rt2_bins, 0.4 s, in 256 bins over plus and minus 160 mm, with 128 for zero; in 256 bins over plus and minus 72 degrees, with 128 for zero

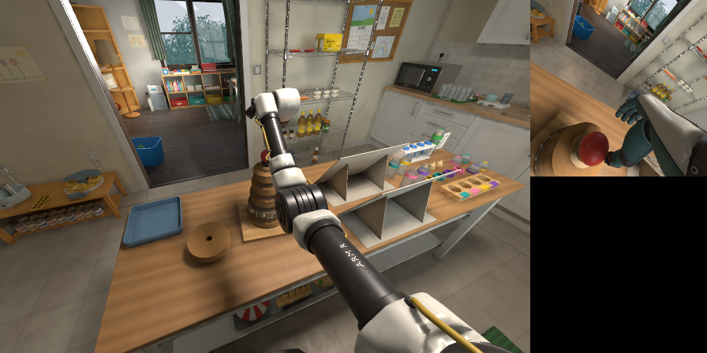R 702 -284 348, -1 0 -100, 100 -9 0, 64, tips 11 1 124, 21 80 126, 4 80 125, -12 80 122, -28 83 109. Base. Head -20 36. Camera 81 -36 706, 75 -28 -60, -34 -94 0

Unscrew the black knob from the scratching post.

0 121 155 128 128 128 128 129 130 134 128 128 128 128 128 128 128 128 128 128 128 128 128 128 128 128 128 128
